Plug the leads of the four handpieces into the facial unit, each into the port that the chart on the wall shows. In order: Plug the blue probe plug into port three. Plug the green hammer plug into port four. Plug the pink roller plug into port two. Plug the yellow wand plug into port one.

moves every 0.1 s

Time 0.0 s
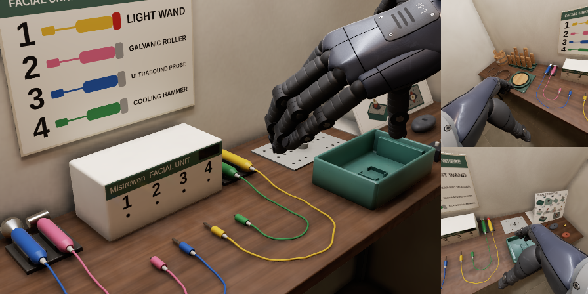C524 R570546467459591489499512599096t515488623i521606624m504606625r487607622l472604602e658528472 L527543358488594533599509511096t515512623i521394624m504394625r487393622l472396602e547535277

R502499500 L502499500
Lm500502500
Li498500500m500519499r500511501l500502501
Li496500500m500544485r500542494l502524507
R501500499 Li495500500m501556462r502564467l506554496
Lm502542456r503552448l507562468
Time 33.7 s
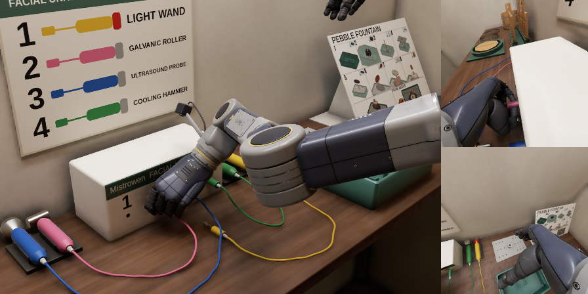C524 R562546520460591489499512599096t515488623i521606624m504606625r487607622l472604602e646533526 L470634467466590527562500578001t515466606i518444609m506455563r490457556l478458551e520575400

L501499499500509500500
L501499500500503500500
hold
hold
L502499499
L502499498
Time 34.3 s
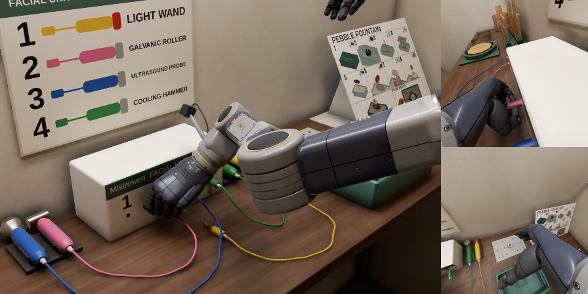C524 R562546520460591489499512599096t515488623i521606624m504606625r487607622l472604602e646533526 L470634466468590530568500573002t517467607i518444609m506455563r490457556l478458551e519575396

Lt501483488i505523484m500499499r500499500
Lt501487491i504519487r500499499l500499499
Lt500491494i503516491m500499498
Lt500489492i503517489m500500499
Lt500491494i502514492
L501500500t500497498i501506497m500500501
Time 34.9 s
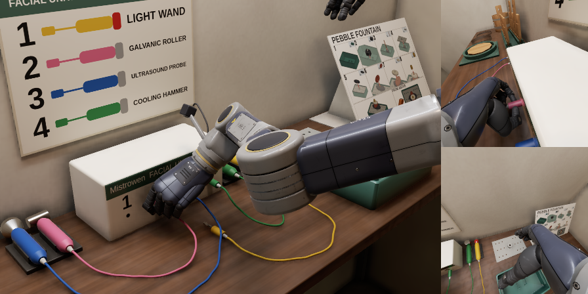C524 R562546520460591489499512599096t515488623i521606624m504606625r487607622l472604602e646533526 L470634466468590530568500573002t518467607i519444610m506454561r490457555l478457550e519575396

Lt500501500i499500500
L500499500t500502500i499499500
Lt500503500i499498499
Lt500504499i500496499
Lt499511500i498486498m500501505r500500503l501502503
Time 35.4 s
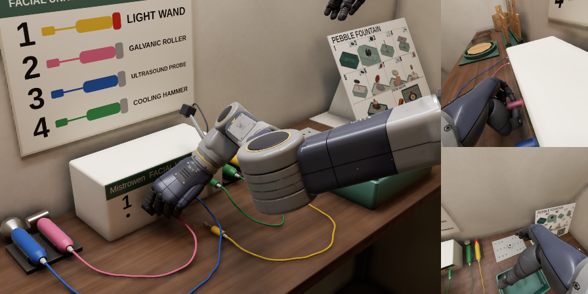C524 R562546520460591489499512599096t515488623i521606624m504606625r487607622l472604602e646533526 L470634466468590530568500573008t518470607i519441609m506454562r490457555l478457550e519575396

Lt499511500m500501506r500502504l501503506
Lt499504500i498492499m500502509r500503507l501502507
L502497499t500494499i500506499m500501508r500503509l500502507
L504489497t501488500i502512500r500501507
L507480494t501488500
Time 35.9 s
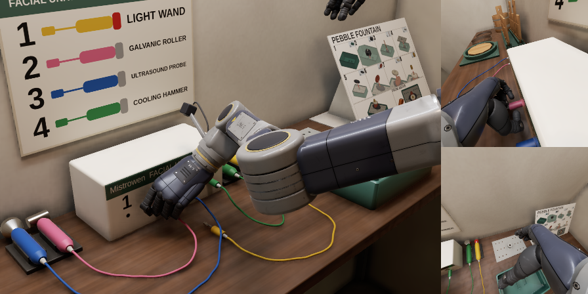C524 R562546520460591489499512599096t515488623i521606624m504606625r487607622l472604602e646533526 L470632466468590530568500573012t517473607i517435608m506457573r490460565l478461559e519574395

L513480492i501505500
L521486492501501501500t500503499i500502498e497495490
L532497493501502501500t500497496i501509495m500500498r500500498l501499498
L542508493501503501500t500501500i500501500m500500501r499500500l501500500
L546513493502503502500m500500501r500500501
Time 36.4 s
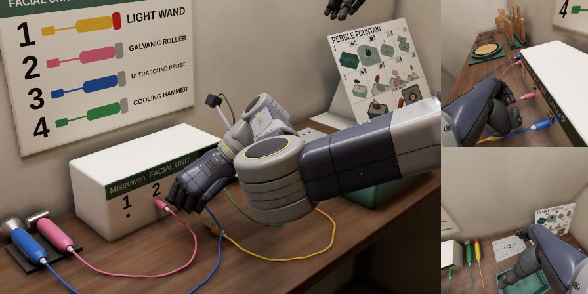C524 R562546520460591489499512599096t515488623i521606624m504606625r487607622l472604602e646533526 L484628462468589532570500571000t518466605i519445605m506457573r490460565l479461558e519575388

L544514493502502502500t500500501i499497502r500500501l500500501e506514495
L537514494501502501500t501493497i501506497m500500498r500500498l500499499e505511498
L527514495501502501500t500498500i500499500m500500499r500500499l500499500e504509500
L515516497m500500501r500500501l500500501
L506517499m500500501r500500501
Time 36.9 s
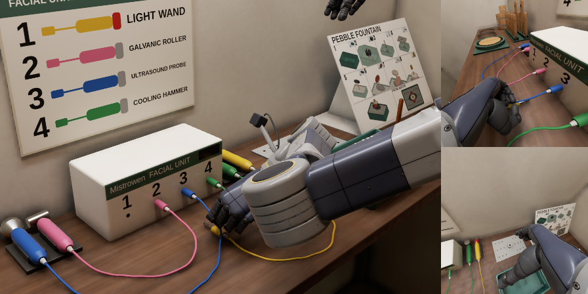C524 R562546520460591489499512599096t515488623i521606624m504606625r487607622l472604602e646533526 L501636459466587536573500569000t518464606i519443607m506457573r490460565l479460559e521581386

L501511500m500500501
hold
hold
Li499499501
Lt500505500i499495501
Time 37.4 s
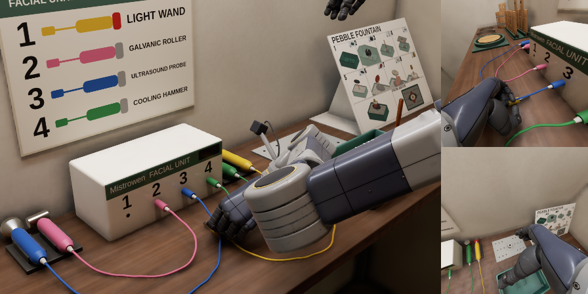C524 R562546520460591489499512599096t515488623i521606624m504606625r487607622l472604602e646533526 L501639459466587536573500569001t518465606i518441607m506457574r490460566l478461560e522583386

L500500499t500506502i498492501
L499501498t500505501i498492501
L498501497t500502500i499494500
L498500497i500500499
L499501497
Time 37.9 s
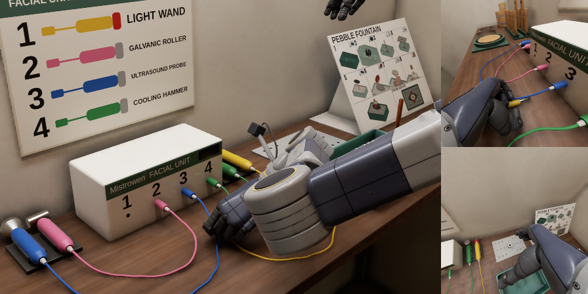C524 R562546520460591489499512599096t515488623i521606624m504606625r487607622l472604602e646533526 L500639458466587535573500569011t518471607i517433608m506457574r490460566l478461560e522583385

L499502497i500503500
L498503497
L497505496
L498506496
L499506497
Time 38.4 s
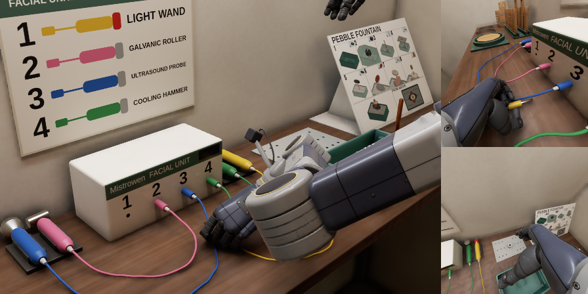C524 R562546520460591489499512599096t515488623i521606624m504606625r487607622l472604602e646533526 L499642457466587536573500568009t518471607i518436608m506457574r490460566l478461560e522584384

L500504498
hold
L501501499
Li500498501
Lt500497500i500503501
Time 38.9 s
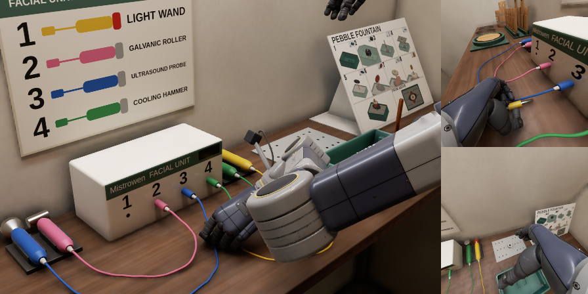C524 R562546520460591489499512599096t515488623i521606624m504606625r487607622l472604602e646533526 L498642457466587536573500569009t518470607i518436607m506457574r490460566l478461560e523584383

Lt500496500i500504501
L501501500t500498500i500504501
Lt500501500i500504501
Li501505500
Lt500500499i500501500
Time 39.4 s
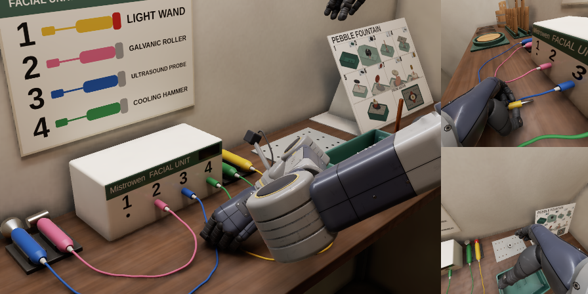C524 R562546520460591489499512599096t515488623i521606624m504606625r487607622l472604602e646533526 L498642457466587535573500569006t518470607i519442608m506457574r490460566l478461560e523584383

Lt500495498i500503499m500500499r500500499l501500499
Lt501490496i501507497m500500497r500500497l501500497
Lt501486494i502511494
Lm500500497r500500497l501500497
Lt501487494m500500497r500500497l501500497
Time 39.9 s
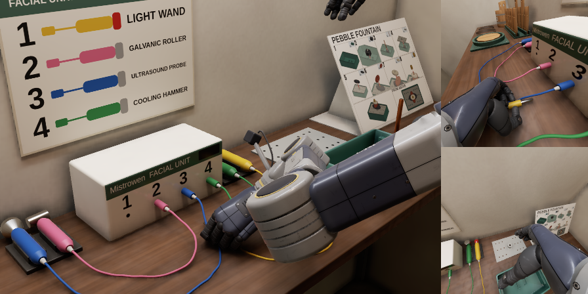C524 R562546520460591489499512599096t515488623i521606624m504606625r487607622l472604602e646533526 L498643457466587535573500569002t518467606i518442607m506457571r490460563l479461557e523584383

L502501501i502511494m500500497
Lm500500497r500500497l500500498
Lm500500497r500500497l500500498
hold
Lm500500497r500499497l500499498
hold
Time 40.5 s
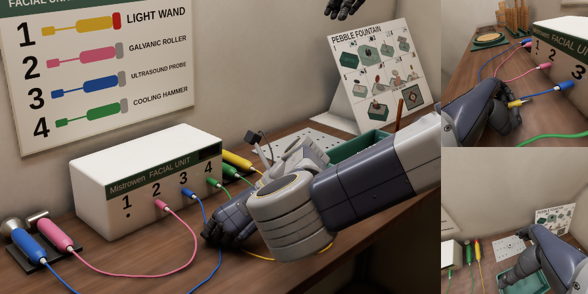C524 R562546520460591489499512599096t515488623i521606624m504606625r487607622l472604602e646533526 L498643457466587535573500569002t518466606i518442607m506456566r490460558l479460553e523584384

hold
L508495501m500499498r499499499l500499499
L512488502e498496504
L510480501e496492504
L506475500i502512494m500499499r500498499l500499499e495491502
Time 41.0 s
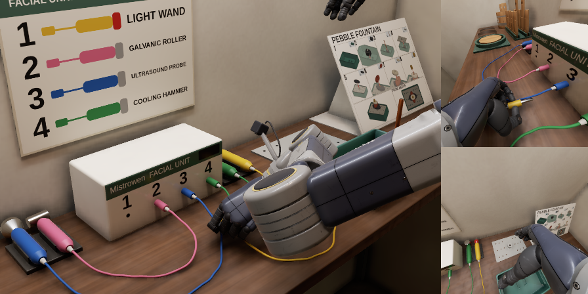C524 R562546520460591489499512599096t515488623i521606624m504606625r487607622l472604602e646533526 L502637457466587536573500569002t518466606i518442607m506455563r490459557l478459552e522582384

L504473500e495490502
L503476500
L502485500
hold
hold
hold
